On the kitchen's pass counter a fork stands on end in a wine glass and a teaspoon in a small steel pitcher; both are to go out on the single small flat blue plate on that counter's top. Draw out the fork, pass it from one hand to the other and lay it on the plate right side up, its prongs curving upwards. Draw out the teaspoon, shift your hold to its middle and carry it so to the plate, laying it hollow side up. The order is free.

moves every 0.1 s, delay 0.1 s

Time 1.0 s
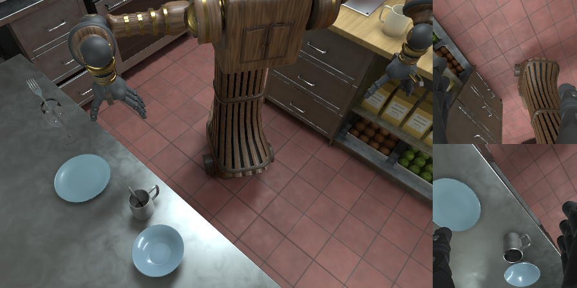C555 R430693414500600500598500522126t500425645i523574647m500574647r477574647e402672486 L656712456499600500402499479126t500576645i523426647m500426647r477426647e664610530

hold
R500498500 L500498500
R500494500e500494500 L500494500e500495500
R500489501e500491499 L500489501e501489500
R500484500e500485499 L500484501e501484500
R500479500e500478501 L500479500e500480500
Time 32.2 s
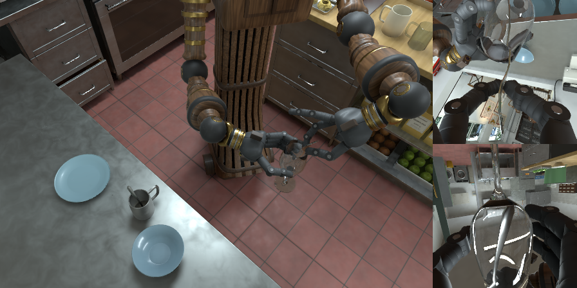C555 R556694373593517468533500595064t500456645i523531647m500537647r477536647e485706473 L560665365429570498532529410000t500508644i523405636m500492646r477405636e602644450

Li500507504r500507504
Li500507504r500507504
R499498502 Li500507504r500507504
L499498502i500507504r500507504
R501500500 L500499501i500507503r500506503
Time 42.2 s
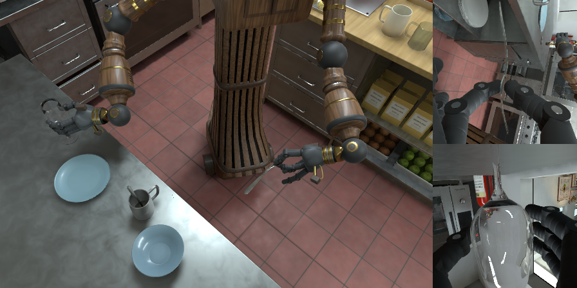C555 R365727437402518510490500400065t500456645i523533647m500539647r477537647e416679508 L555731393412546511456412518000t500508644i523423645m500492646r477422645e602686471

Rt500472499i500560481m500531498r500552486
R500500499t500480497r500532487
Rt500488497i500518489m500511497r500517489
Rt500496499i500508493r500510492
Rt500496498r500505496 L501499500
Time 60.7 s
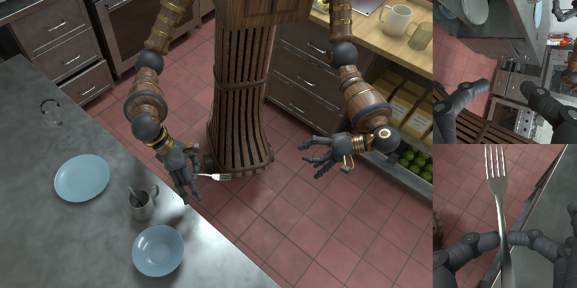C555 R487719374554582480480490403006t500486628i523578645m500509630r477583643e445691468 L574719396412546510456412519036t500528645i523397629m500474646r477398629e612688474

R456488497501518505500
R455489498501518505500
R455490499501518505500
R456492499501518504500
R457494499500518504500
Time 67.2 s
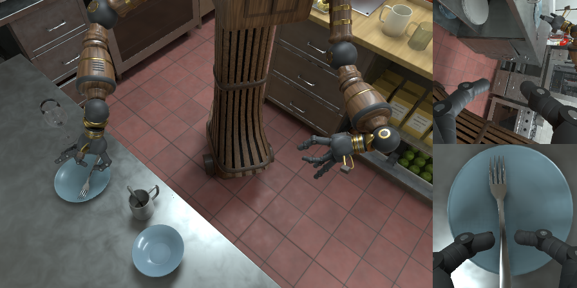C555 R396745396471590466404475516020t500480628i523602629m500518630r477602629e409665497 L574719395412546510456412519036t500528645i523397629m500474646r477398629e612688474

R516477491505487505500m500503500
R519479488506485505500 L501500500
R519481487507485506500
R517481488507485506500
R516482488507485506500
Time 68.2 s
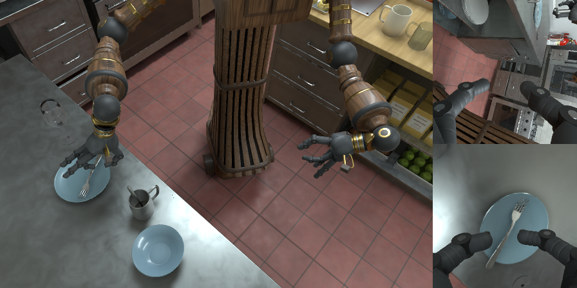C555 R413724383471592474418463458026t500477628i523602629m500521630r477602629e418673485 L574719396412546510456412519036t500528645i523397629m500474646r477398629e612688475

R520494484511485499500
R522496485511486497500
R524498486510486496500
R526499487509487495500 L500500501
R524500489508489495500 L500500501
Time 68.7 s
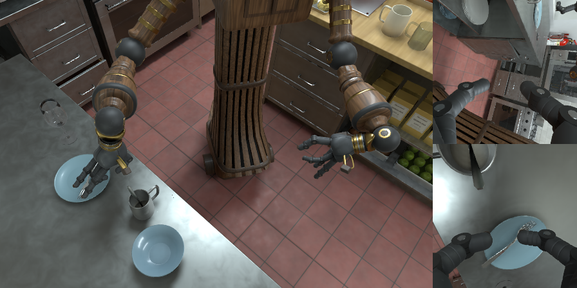C555 R425722375482597486432477431026t500477628i523602629m500521630r477602629e433681469 L574719396412546510456412519036t500528645i523397629m500474646r477398629e612688474

R521501491506490496500
R517501493505493496500
R511500496503496497500
R506499499501497499500
R501498501500499500500
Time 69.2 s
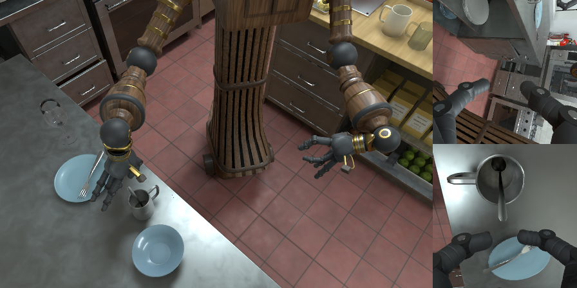C555 R435723370490599494441489420026t500477628i523602629m500521630r477602629e443682459 L575719396412546510456412518036t500528645i523397629m500474646r477398629e612689475

R499499501
hold
R499501500
R500501500t500502500m500499499
R500503500t500505499i500497502m500495498r500498502
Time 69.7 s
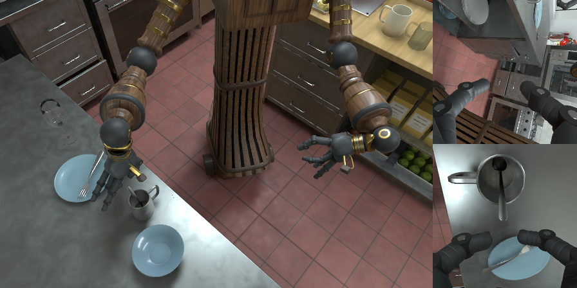C555 R435723370490599494441489420026t500477628i523602629m500521630r477602629e444682458 L574719395412546510456412519036t500528645i523397629m500474646r477398629e612688474

R501507499t500502500i500500501m500498500r500500499
R502511498t500504499i500498502m500495498r500498502
R503514498t500506498i500496503m500492497r500495504
R504515497t500499500i500501500m500499500r500502498
R503514496t500501500i500499501m500497500r500501499 L501500500
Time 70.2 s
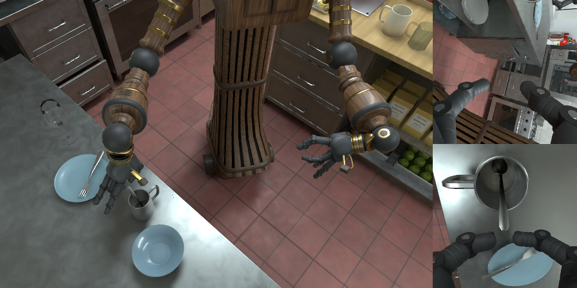C555 R436729370490599494441489420014t500483627i523599632m500514628r477598633e445683458 L574719396412546510456412519036t500528645i523397629m500474646r477398629e612688475

R504511496t500497502i500504497m500505503r500504496 L501500500
R503508497
R501505499r500502498
R500502500
hold
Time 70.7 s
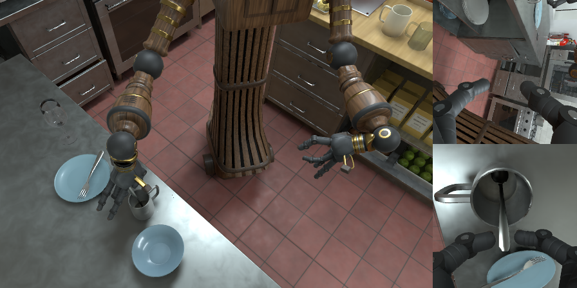C555 R437734368490599494441489420020t500481629i523603629m500518630r477602629e449684457 L575719396412546510456412518036t500528645i523397629m500474646r477398629e612689475

R499500501 L499499500
Rt500505500m500496500
R500499501t500506500m500495500
L500500500
Rt500504500m500495500
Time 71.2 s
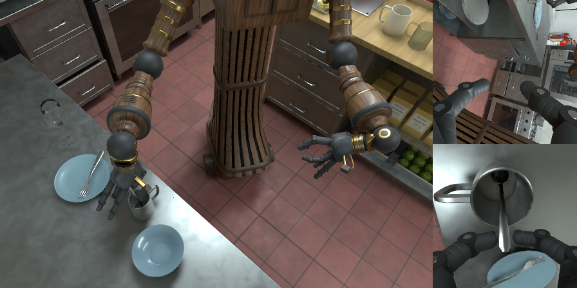C555 R437734368490599494441489420014t500484629i523603629m500515631r477603629e449684457 L574719396412546510456412519036t500528645i523397629m500474646r477398629e612688475

R500500500t500503500m500495500
R500500500t500503500m500495500
Rt500500499i500499501m500498499r500499501
Rt500502497i500497503m500494496r500496503
Rt500505495i500494505m500489492r500494505
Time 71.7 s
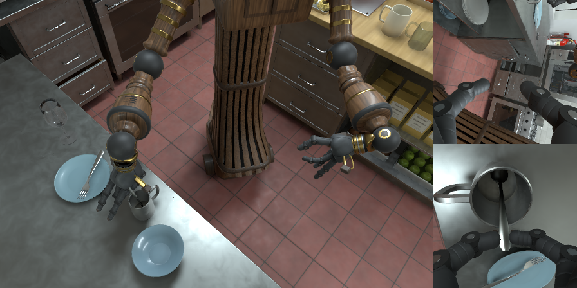C555 R437734368490599494441489420008t500486629i523603629m500512631r477602629e449684457 L574719395412546510456412519036t500528645i523397629m500474646r477398629e612688474

Ri500493506r500494505
Rt500507497i500493506m500489495r500494505 L500499502
Ri500494505r500494505 L500500500
Ri500493505r500493505
Rr500493504 L499499499
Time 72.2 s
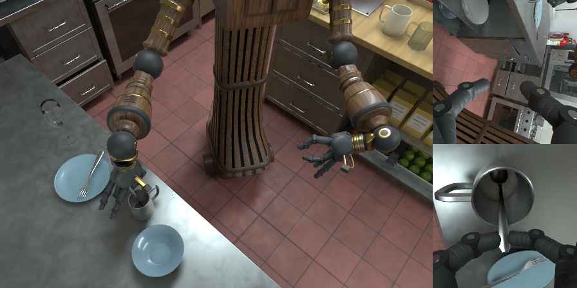C555 R437734368490599494441489420006t500487628i523594637m500510630r477594636e449684457 L575719396412546510456412519036t500528645i523397629m500474646r477398629e612688475

Rr500493504 L499499500
Rr500493504 L500499501
Ri500501499r500493504
Rr500493504 L501500501
Rr500493503
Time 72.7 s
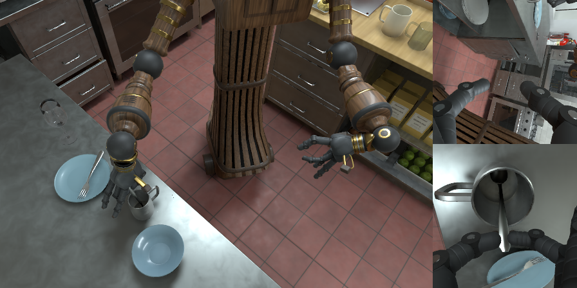C555 R437734368490599494441489420006t500487628i523586642m500510630r477583642e449684457 L574719396412546510456412519036t500528645i523397629m500474646r477398629e612688474

hold
hold
hold
hold
R499499502
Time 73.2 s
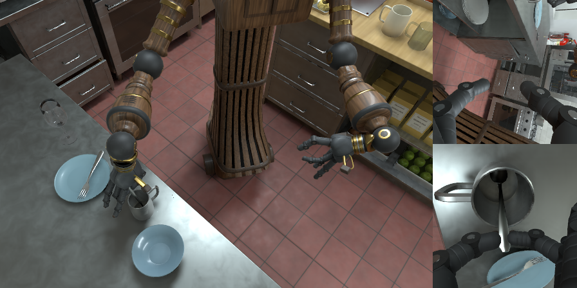C555 R437734368490599494441489420006t500487628i523584643m500510630r477577645e448684457 L574719395412546511456412519036t500528645i523397629m500474646r477398629e612688474

hold
R501500500
hold
hold
hold
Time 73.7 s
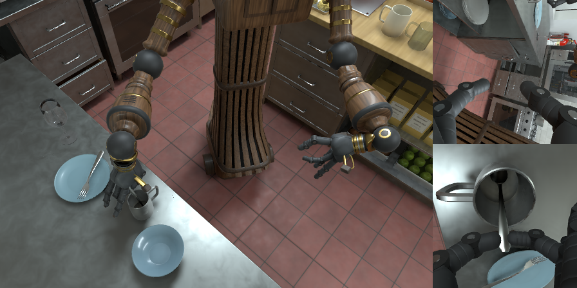C555 R437734368490599494441489420006t500487628i523584643m500510630r477577645e448684457 L575719396412546510456412518036t500528645i523397629m500474646r477398629e612688475

R499498501 L499499501
R498495502
R496491503
R495486504
R495478505
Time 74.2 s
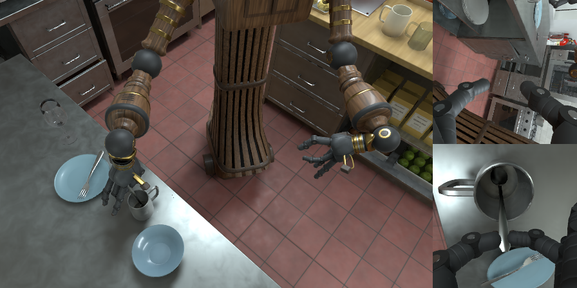C555 R436731369490599494441489420006t500487628i523584643m500510630r477577645e447684458 L575719396412546510456412518036t500528645i523397629m500474646r477398629e612689475

R495472505
R494465505
R493460506499500500500 L500499501
R489460505497500502500 L499499500
R486461502495500503500
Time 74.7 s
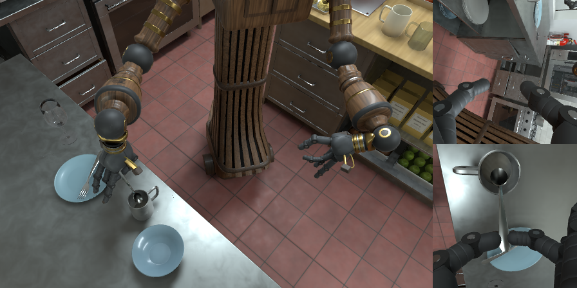C555 R433714372489599492442487420006t500487628i523584643m500510630r477577645e441679459 L575719396412546510456412519036t500528645i523397629m500474646r477398629e612688475

R484462500492499505500 L499500499
R482463499489498506500
R483466498487498507500
R486468496485497507500
R493473493483496505500
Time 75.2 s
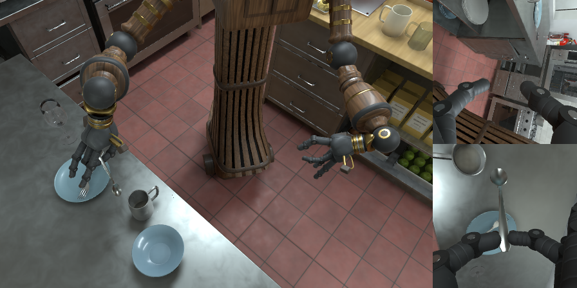C555 R424694371479594473446466423006t500487628i523584643m500510630r477577645e428672464 L574719396412546510456412519036t500528645i523397629m500474646r477398629e612688474

R499479491483496502500
R504489488484496499500
R507498486484497495500 L500499501
R508509485486499491500
R508517483488501488500
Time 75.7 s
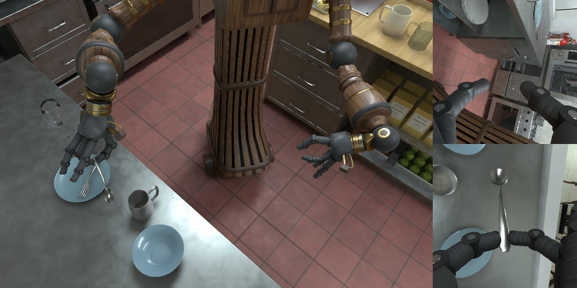C555 R424687364482582445450444434006t500487628i523584643m500510630r477577645e417665475 L574719396412546510456412519036t500528645i523397629m500474646r477398629e612688475

R505525483490503486500 L501500499
R500531485491505485500 L501500500
R496535488492507484500
R493538491493508484500
R491541494494509485500 L499499500
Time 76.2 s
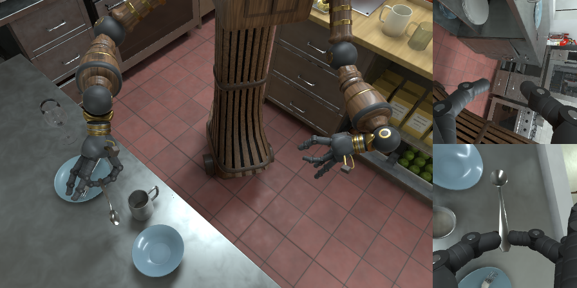C555 R425703355498574432430451449006t500487628i523584643m500510630r477577645e417669479 L575719396412546510456412518036t500528645i523397629m500474646r477398629e612689475

R489543496495510486500
R489545498496511486500
R489547501497512487500
R490547504498512488500 L500500501
R491546506498511489500
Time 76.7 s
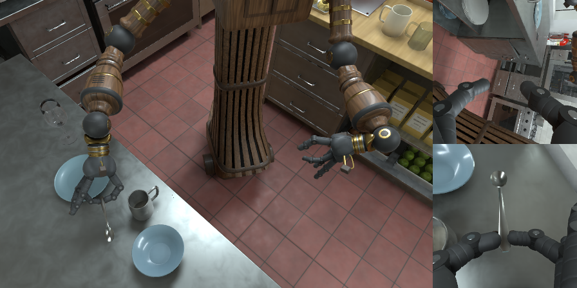C555 R420728354502568427411468468006t500487628i523584643m500510630r477577645e423679482 L574719395412546510456412519036t500528645i523397629m500474646r477398629e612688474

R492539507498510491500
R494531506499508493500
R496521505500505496500
R498513503500503498500
R498505503500502499500 L500499501
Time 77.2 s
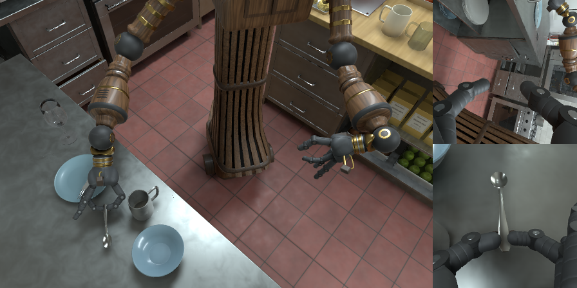C555 R416745356500567425404481482006t500487628i523584643m500510630r477577645e429686482 L575719395412546510456412518036t500528645i523397629m500474646r477398629e612688475

hold
Rt500506497m500489493
L499500499
hold
hold
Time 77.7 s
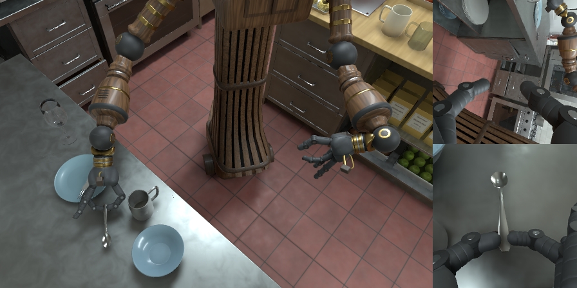C555 R416746357500567426403481483006t500487628i523584643m500510630r477577645e430686483 L574719395412546510456412519036t500528645i523397629m500474646r477398629e612688475

R501499500
hold
R502499499
hold
hold
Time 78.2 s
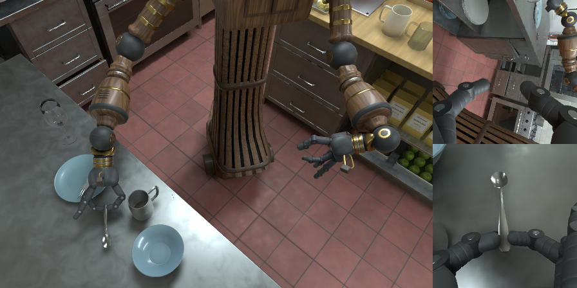C555 R416746356500567425403481483006t500487628i523584643m500510630r477577645e430686482 L574719396412546510456412519036t500528645i523397629m500474646r477398629e612688474

hold
R500502501
R500505501
R500508500499499500500
R500511499
R500513499
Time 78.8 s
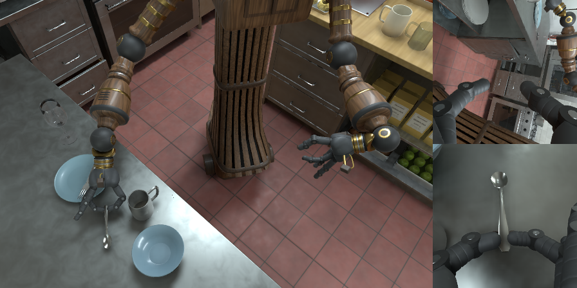C555 R416748357500566425403481483006t500487628i523584643m500510630r477577645e431687482 L574719396412546510456412519036t500528645i523397629m500474646r477398629e612688475

R500512500
R500510501500499500500
R500506500t500505498i500504498m500492496
R499502501t500502499i500501499m500497498 L500499501
Rt500499500i500499500m500501500
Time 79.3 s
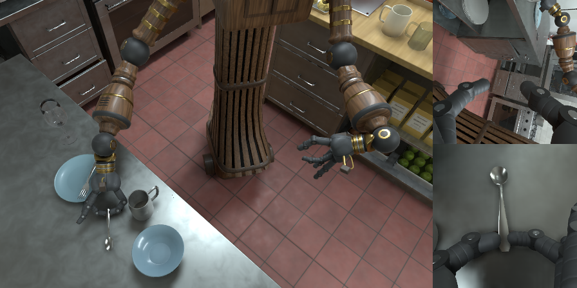C555 R416754356501566425404481482006t500487628i523584643m500510630r477577645e434689480 L574719396412546511456412519036t500528645i523397629m500474646r477398629e612688475

Rt500498500i500499501m500502500
Rt500496500m500503500
Rt500495500m500504499
R501500499t500493500i500509494m500507500r500511494
Rt500496500m500505500r500517491 L501499501
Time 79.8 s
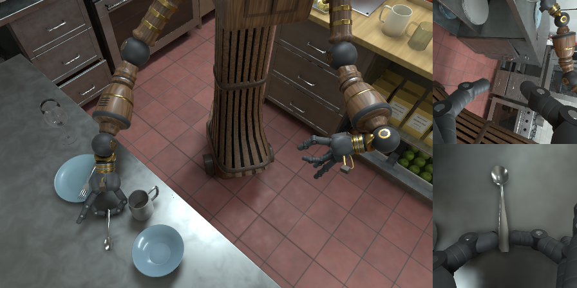C555 R416754356501566425404481482013t500483629i523584643m500514630r477577645e434689480 L574719395412546510456412519036t500528645i523397629m500474646r477398629e612688474

Ri500514490 L500499501
Ri500511491r500515490
Ri500507494r500510492
Ri500504496r500508494
hold
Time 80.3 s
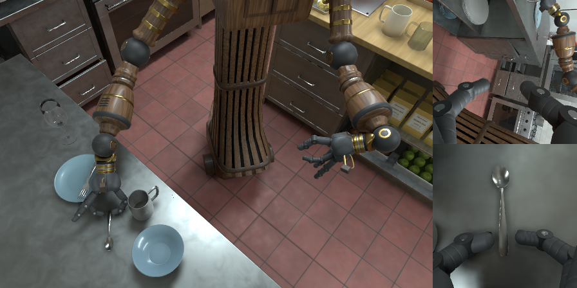C555 R416755356501566425404481482022t500479628i523598634m500519630r477598633e435689479 L575719396412546510456412518036t500528645i523397629m500474646r477398629e612688475

Ri500507493r500502498
hold
hold
R499500502i500504496
Ri500504496
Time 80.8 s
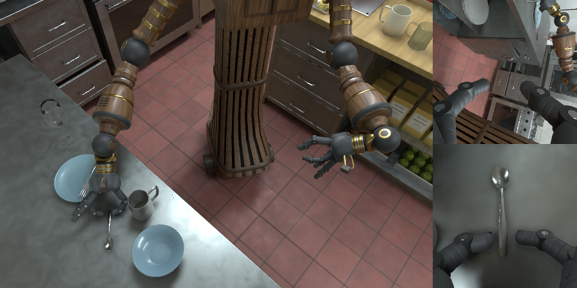C555 R416755356501566425404481482022t500479629i523599632m500519630r477602629e434689479 L574719395412546510456412519036t500528645i523397629m500474646r477398629e612688474

hold
R500498501i500504496
R499499500
R499500499
R500498497501500499500
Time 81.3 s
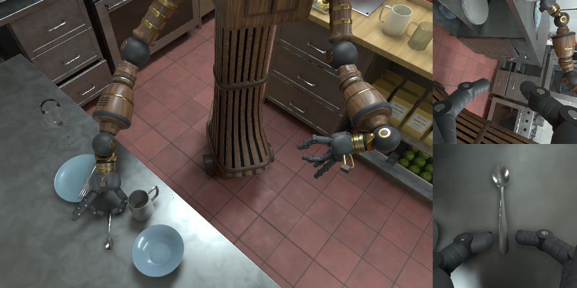C555 R416755357501566425404481482022t500479629i523598633m500519630r477602629e434689479 L574719396412546510456412519036t500528645i523397629m500474646r477398629e612688475

R501495494503501499500i500504496
R502493491505501499500
R504493486507501499500
R505495481509501498500
R506496480509501498500i500504496
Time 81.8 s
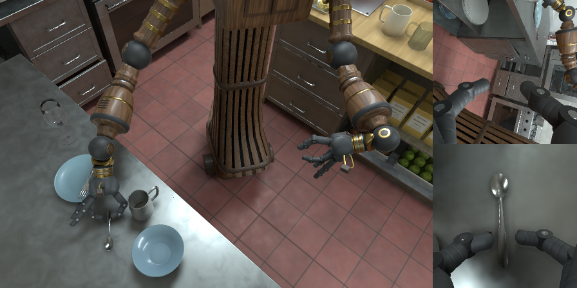C555 R417752351502572431403485482022t500479629i523598633m500519630r477602629e437687473 L574719396412546510456412519036t500528645i523397629m500474646r477398629e612688474

R505497482508501499500
R503498487507501499500
R502498492505500499500
R501499496i500504496
R500500500501500500500 L500499501
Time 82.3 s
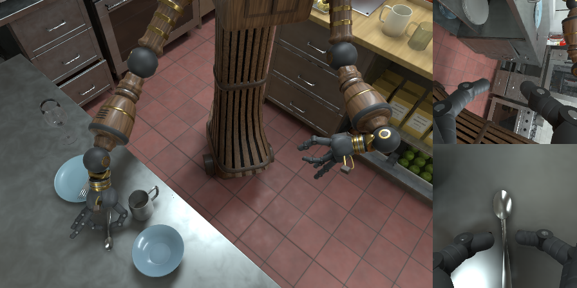C555 R419752344503580440402490481022t500479629i523598633m500519630r477602629e444681457 L574719395412546510456412519036t500528645i523397629m500474646r477398629e612688474

L500499501
hold
L501500500
Ri500504496
hold
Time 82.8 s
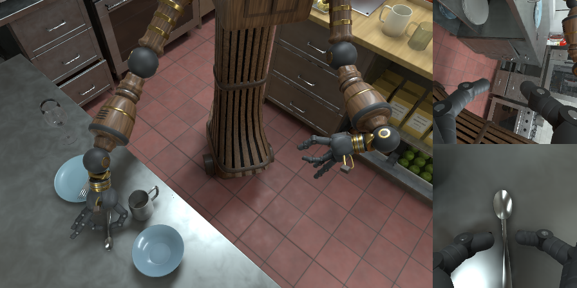C555 R419752344503581441402490481022t500479629i523597634m500519630r477602629e445680456 L574719396412546510456412518036t500528645i523397629m500474646r477398629e612689475

L500499501
hold
R499499501i500504497
R500499501
R499498502 L499499501
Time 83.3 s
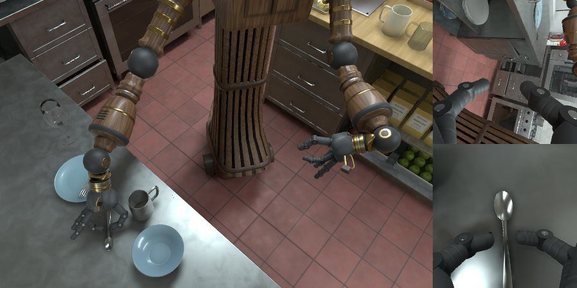C555 R419752343503581441402490481022t500479629i523598634m500519630r477602629e445680455 L575719396412546510456412518036t500528645i523397629m500474646r477398629e612688475

Ri500504496
R498500501
R498503501t500502499i500502498m500497499r500499502 L499501499
R498504501500501500500t500503500i500503497m500498500r500501500
R499505501t500502499i500503497m500497499r500499501
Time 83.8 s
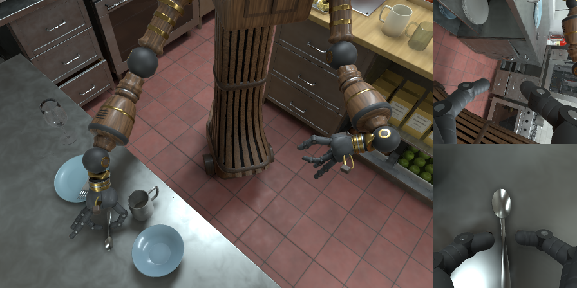C555 R418752344503581441402490481021t500480628i523599633m500518630r477602629e445680456 L574719395412546510456412519036t500528645i523397629m500474646r477398629e612688474

R500506501t500503499i500499500m500496498r500494505
R500507501t500499500i500504496m500499500r500499500
R500507501t500501500i500503497m500497499r500501499
R500506500t500500501i500507494m500500501r500506495
R500504499i500504496m500502502r500504497
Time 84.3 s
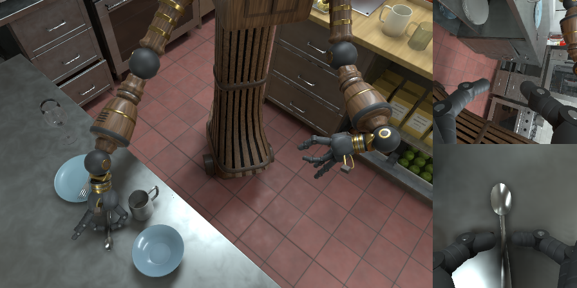C555 R418756344503581441402490482016t500482628i523596635m500514629r477597634e447680454 L575719395412546510456412519036t500528645i523397629m500474646r477398629e612688474

R500501500r500504496 L500499501
Ri500504496m500502501r500503497
R501500500i500504496 L501499500
R502500499t500504500i500506495m500495500
Rt500505500
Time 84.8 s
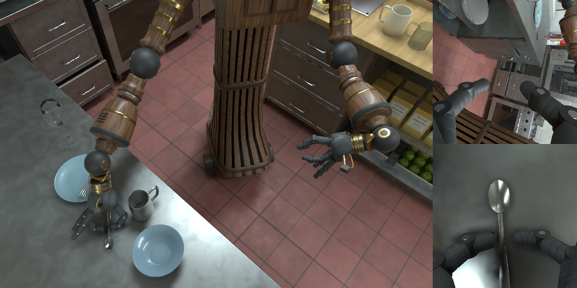C555 R418757345503580441402490482017t500482629i523597634m500516631r477602630e447679453 L574719396412546510456412519036t500528645i523397629m500474646r477398629e612688475

Rt500505500m500495500
Rt500504500m500495500 L500499501
Rt500503500m500495500
Rt500503500m500495500
Rt500500499i500499500m500498498r500499501
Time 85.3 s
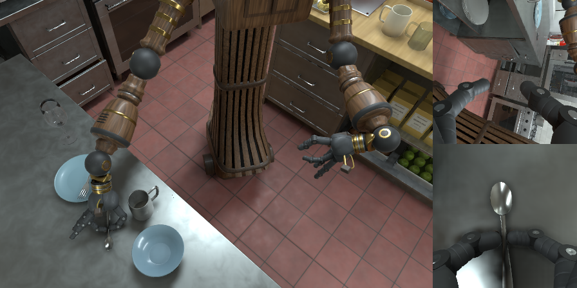C555 R418757344503580441402490482005t500487629i523603629m500510632r477602629e447679453 L575719396412546510456412519036t500528645i523397629m500474646r477398629e612688474

Ri500497503m500498497r500495504
Ri500496503r500494505
Rt500503499i500494505m500496499r500494505
Ri500494505r500494504
Ri500494505r500494504
Ri500495504m500496498r500494504
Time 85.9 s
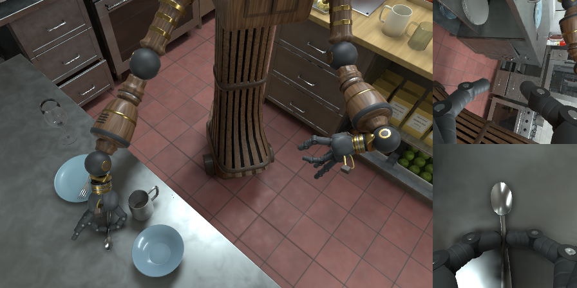C555 R418757344503580441402490482005t500487629i523597634m500509631r477597634e447679453 L575719395412546510456412519036t500528645i523397629m500474646r477398629e612688474

R500500502i500497502 L499499501
Rt500503498m500495497r500495504
R498501501i500498501m500494497r500494504
Ri500496502r500493504 L499500499
Ri500495503r500493504
